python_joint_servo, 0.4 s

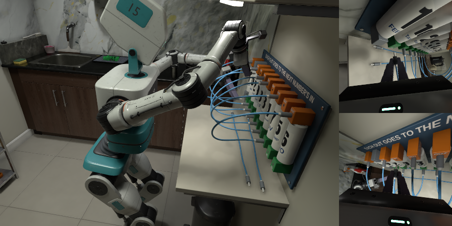R joints 120 12 -77 69 -76 73 -107, 552 87 305, 42 56 -71, 0 -79 -62, 13. L joints 110 71 -102 96 -45 51 -155, 553 231 118, 42 -72 -55, 0 -61 79, 13. Torso joints 266. Base. Camera 326 -859 582, -10 87 -48, 99 14 4
right.servo_j([2.087, 0.217, -1.343, 1.196, -1.332, 1.280, -1.867])
right.gripper.move(0.013)
left.servo_j([1.918, 1.231, -1.788, 1.677, -0.787, 0.887, -2.701])
left.gripper.move(0.013)
torso.move(0.266)
base.move(0.000, 0.000, 0.000)

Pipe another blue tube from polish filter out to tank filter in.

right.servo_j([2.076, 0.168, -1.342, 1.079, -1.333, 1.284, -1.939])
right.gripper.move(0.007)
left.servo_j([1.892, 1.163, -1.770, 1.584, -0.766, 0.900, -2.729])
left.gripper.move(0.000)
